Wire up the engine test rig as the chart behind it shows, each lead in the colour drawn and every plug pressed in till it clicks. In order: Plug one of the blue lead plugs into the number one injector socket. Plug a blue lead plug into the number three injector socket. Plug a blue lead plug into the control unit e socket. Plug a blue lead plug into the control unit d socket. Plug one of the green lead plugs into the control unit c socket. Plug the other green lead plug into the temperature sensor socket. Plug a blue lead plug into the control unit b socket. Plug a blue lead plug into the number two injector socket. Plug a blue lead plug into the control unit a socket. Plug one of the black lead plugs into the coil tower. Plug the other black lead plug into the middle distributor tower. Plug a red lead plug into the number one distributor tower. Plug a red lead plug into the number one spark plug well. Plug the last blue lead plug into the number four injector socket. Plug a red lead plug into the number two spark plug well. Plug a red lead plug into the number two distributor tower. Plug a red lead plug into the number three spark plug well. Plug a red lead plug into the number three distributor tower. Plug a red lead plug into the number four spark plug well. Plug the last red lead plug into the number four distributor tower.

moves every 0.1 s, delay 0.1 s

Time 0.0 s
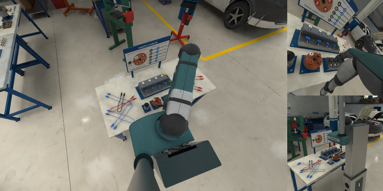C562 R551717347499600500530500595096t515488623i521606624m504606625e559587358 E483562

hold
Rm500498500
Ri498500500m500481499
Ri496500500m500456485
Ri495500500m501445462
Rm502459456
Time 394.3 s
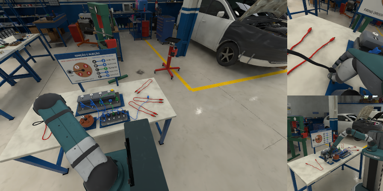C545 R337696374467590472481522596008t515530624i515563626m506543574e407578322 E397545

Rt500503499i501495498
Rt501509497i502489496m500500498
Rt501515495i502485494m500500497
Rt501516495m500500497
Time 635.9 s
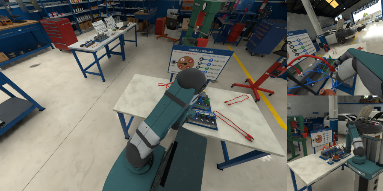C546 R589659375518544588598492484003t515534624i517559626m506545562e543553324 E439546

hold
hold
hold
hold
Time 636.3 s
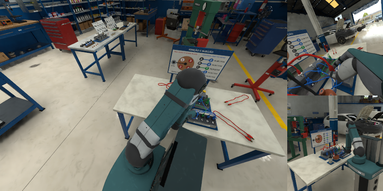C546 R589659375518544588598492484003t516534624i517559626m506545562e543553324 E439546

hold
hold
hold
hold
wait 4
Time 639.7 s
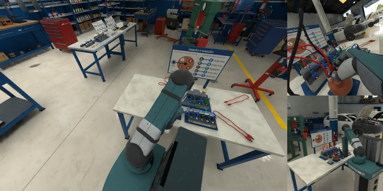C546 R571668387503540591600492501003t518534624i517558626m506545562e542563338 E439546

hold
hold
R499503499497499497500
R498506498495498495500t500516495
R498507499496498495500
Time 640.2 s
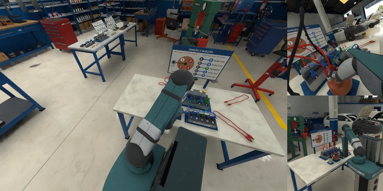C546 R570668386503543590599489502003t518534624i517558626m506545562e542563338 E439546

R499507500
R500507500
R500506500
R500505500
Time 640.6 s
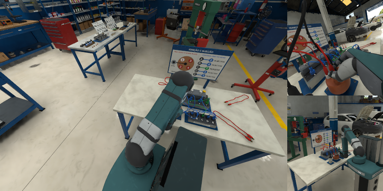C546 R570671386503545589599486503003t518534624i517558625m506545562e543566340 E439546

R500504500
R500504500t499516494i502484494
R500504500
R500505500
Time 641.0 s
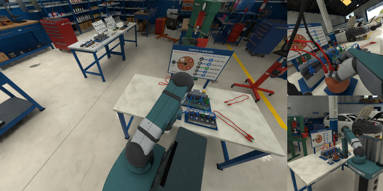C546 R570673386503545589599486503003t517534624i517558625m506545562e544568341 E439546

R500505500
R500504499
R500503500
hold
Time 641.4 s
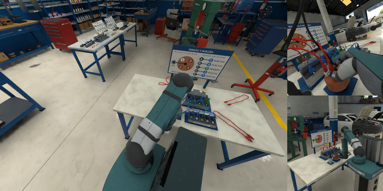C546 R570675386503544590599486503003t517534624i517558626m506545562e545570342 E439546

R500501500
hold
hold
hold
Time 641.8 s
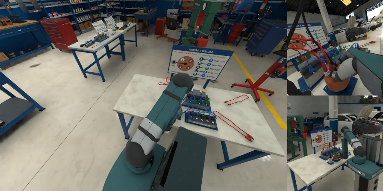C546 R570675386503544590599486503003t517534624i517558626m506545562e545570342 E439546

hold
R501499501493499501500t498514495i501485494
R501497501487498502500t498513496i501487495
R501496501484497502500t498512496i502488496
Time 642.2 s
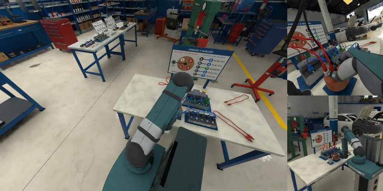C546 R570675386502550587599487505003t517534624i516558625m506545562e544568341 E439546

R501497501483496501500t499511496
R501497501483495501500i502489496
R500497501483494501500t498510497
R500497501483493500500
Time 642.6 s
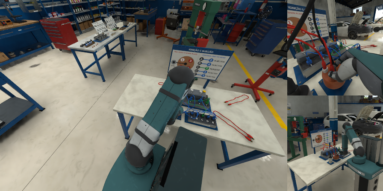C546 R570674386496568573599492513004t517533624i516559625m506545562e538557334 E439546

R501497501485493500500t499510497
R501498500491496500500
Ri501490497
hold
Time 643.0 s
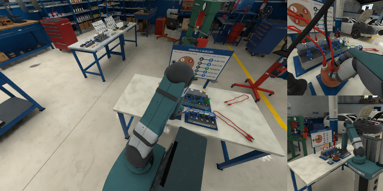C546 R570674386491580560597495522004t515533624i516558625m506545562e534550329 E439546

hold
hold
Rt501518494i503482493m500499502
Rt502528489i505473487
R500501500t503530487i506470485m500500501
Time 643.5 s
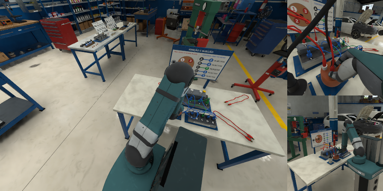C546 R570674386491580560597495522002t515534624i516558625m506544564e534550329 E439546

R500503499t503530486i506469484
R500505499m500501499
R499507499
R499508499
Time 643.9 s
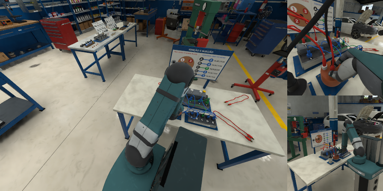C546 R571675386491579560597494522002t517535624i516559625m506545563e535551330 E439546

R499509499
R500510499
R500511499
R499510499
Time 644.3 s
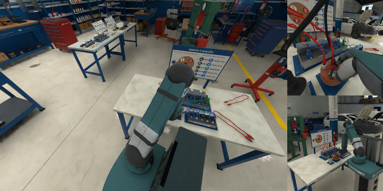C546 R571676387492579561597494522002t518535623i517558625m506545563e536553331 E439546

R499511499
R499511499
hold
R499510499498500501500
hold
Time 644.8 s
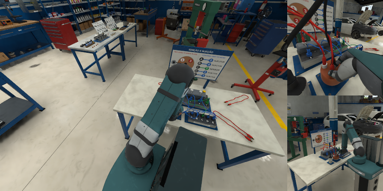C546 R571677387492579561597494522001t519536623i517559626m506545563e536553332 E439546

hold
R500505499499500500500t500522491i503475489
R500501500500500500500t500508498i501491497
R500501500t500499500i499501500
Rt500497500i499503500
Rt500496500i499504500
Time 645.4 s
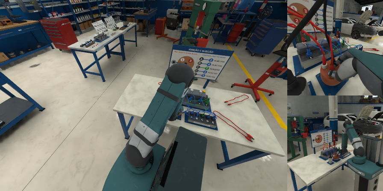C546 R570676386492579561597493522003t519534624i517560626m506545563e535552331 E439546

R500500500
R500495497
R501491494500501500500t498499500i499501499m500498503
R502489493t497499500m500499504
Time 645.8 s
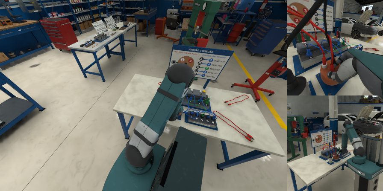C546 R570676386492579561597493522009t519531624i516564626m506545563e535552330 E439546

R503487491500502500500t497498501i499501500m500499507
R506480485500503500500m500500504
R511473479498504500500
R520472478494503499500m500500502
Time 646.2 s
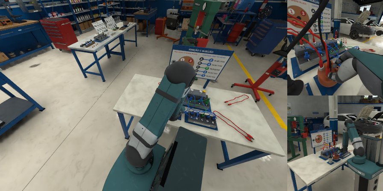C546 R572670382494579561598493519011t516529624i515565626m507544569e533547325 E439546

R528476481491501498500
R533478484489500498500m500500502
R533479485488499498500m500500502
R522486489m500500502
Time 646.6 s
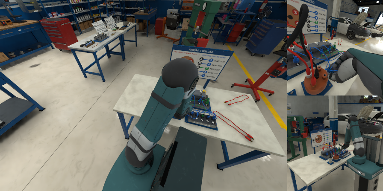C546 R583659373497586550598493517011t515529625i515565626m507543571e526538311 E439546

R509495494497500499500m500500502
Rm500500502
hold
hold
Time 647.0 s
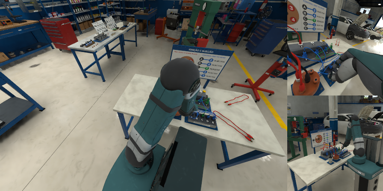C546 R587657371498589546598493518011t515529625i515565626m507543573e526538310 E439546

hold
hold
R501501500
hold
hold
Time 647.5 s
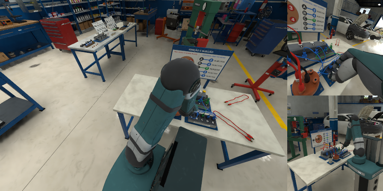C546 R587657371498589546598493518011t515529625i515565626m507543574e526538310 E439546

hold
hold
B495500504
B486500511
R501500500 B475500519
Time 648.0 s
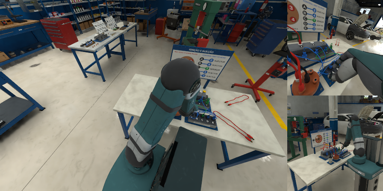C546 R588657370498589546598493518011t515529625i515565626m507543574e527538309 E439546

B465499527
R500500500 B456499535
B448498541
R500500500 B441498546
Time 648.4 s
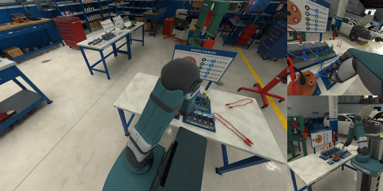C546 R587657371498589546598493518011t515529625i515565626m507543574e527538310 E439546

B435497551
B431497553
B429496555
B427496557
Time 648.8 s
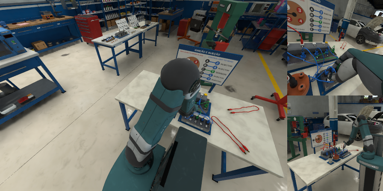C546 R587657371498589546598493518011t515529625i515565626m507543574e527538310 E439546

B427496556
R500500501 B429496553
B433497551
B439497547
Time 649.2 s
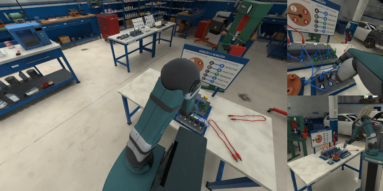C546 R587657371498589546598493518011t515529625i515565626m507543574e526538310 E439546

B446498541
B453498536
B461499529
R500500500 B471499522
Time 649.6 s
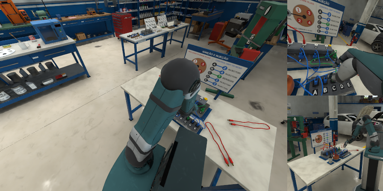C546 R587657371498589546598493518011t515529625i515565626m507543574e526538310 E439546

B482499513
B492499506
R499500500 B493499498
B486500490
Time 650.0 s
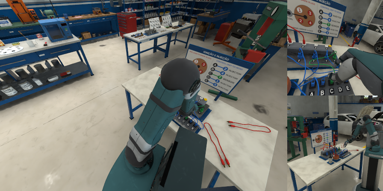C546 R587657371498589546598493518011t515529625i515565626m507543574e527538310 E439546

B474500481
B463500473
B453501466
B445502459
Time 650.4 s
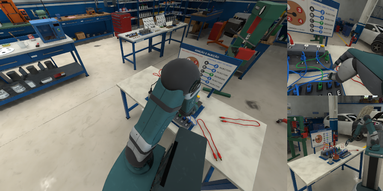C546 R588657370498589546598493518011t515529625i515565626m507543574e527538310 E439546

R501500499 B438502455
B433503453
B430503450
B429504449
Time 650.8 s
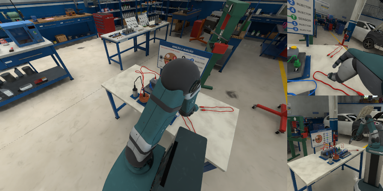C546 R588657370498589546598493517011t515529625i515565626m507543574e527538310 E439546

B430503450
B432503452
B436503456
B443503460
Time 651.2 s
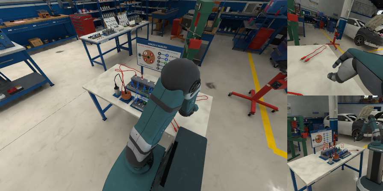C546 R587657371498589546598493518011t515529625i515565626m507543574e526538310 E439546

B451502467
B461502475
B471501482
B483501489
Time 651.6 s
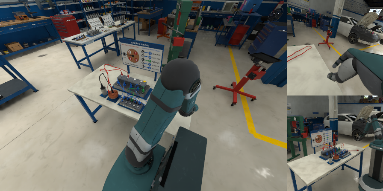C546 R587657371498589546598493518011t515529625i515565626m507543574e526538310 E439546

R499500501
hold
hold
hold
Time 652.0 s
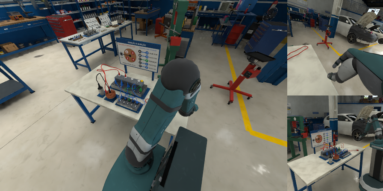C546 R588657371498589546598493518011t515529625i515565626m507543574e527538310 E439546

R511501515499497499500t500499500i500501500 B500500500
R516503530497494498500t500498500
R500508531494487495500
R477510523491482492500
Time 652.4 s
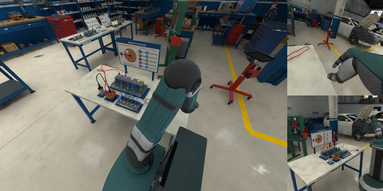C546 R590659379497591542596491527013t515527625i515566626m507543574e529541314 E439546

R469510523490478490500
R475512531490478490500
R481514538490478490500
R483513540490478490500
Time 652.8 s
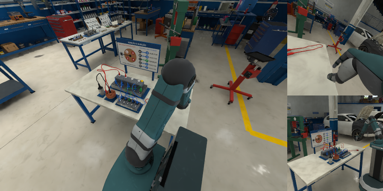C546 R580664390500596527581484556013t515527625i515566626m507543574e529544322 E439546

R482512540490478489500
R482512541491478489500
R482513541491478489500
R482513541492478488500
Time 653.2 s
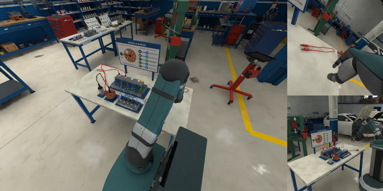C546 R575669404507598516560483578013t515527625i515566626m507543574e529548329 E439546

R481513541492478488500
R481513541493478488500
R481514541493478487500
R481514541493478487500
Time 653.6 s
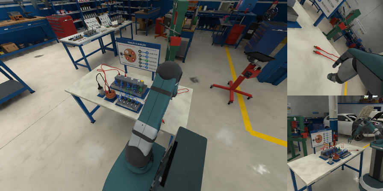C546 R568675422523597508526486596013t515527625i515566626m507543574e527557342 E439546

R481514542493478487500
R481514541494479487500
R482514538495480487500
R483512534495482488500
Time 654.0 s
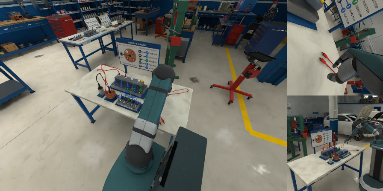C546 R562680438538592508495494600013t515527625i515566626m507543574e525567351 E439546

R486509529496485491500
R490507522497490493500
R494504512499494496500
hold
